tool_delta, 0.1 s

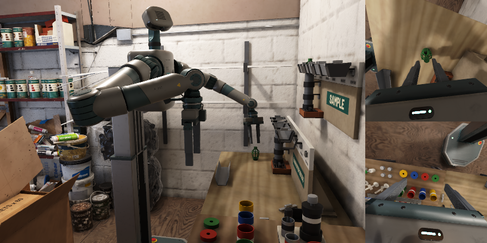R 27 298 957, 0 100 0, 22 0 98, 128. L 476 513 1922, 4 97 -22, 98 0 19, 42. Base. Camera 640, -1 18 98, 100 3 0

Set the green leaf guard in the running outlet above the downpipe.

R500500500500500500500 L500501505 B500500500
